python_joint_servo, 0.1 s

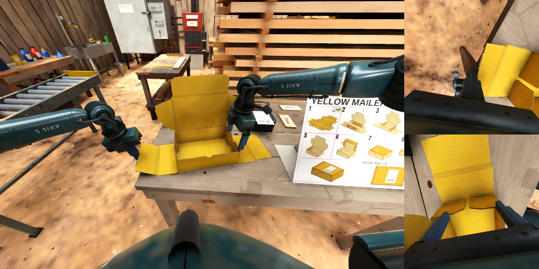R joints 110 35 -119 91 -70 71 -50, 500 -173 85, -1 6 -100, -99 -14 0, 102. L joints 89 52 -97 98 -84 73 -130, 476 219 36, 2 -21 -98, 9 -97 21, 0. Torso joints 314. Base. Camera 109 -6 450, 75 -7 -66, -9 -100 0
right.servo_j([1.923, 0.607, -2.080, 1.581, -1.223, 1.244, -0.866])
right.gripper.move(0.102)
left.servo_j([1.546, 0.913, -1.698, 1.716, -1.468, 1.266, -2.272])
left.gripper.move(0.000)
torso.move(0.314)
base.move(0.000, 0.000, 0.000)

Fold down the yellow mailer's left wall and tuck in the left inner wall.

right.servo_j([1.883, 0.586, -2.091, 1.541, -1.213, 1.239, -0.882])
right.gripper.move(0.104)
left.servo_j([1.549, 0.909, -1.675, 1.702, -1.361, 1.199, -2.318])
torso.move(0.311)
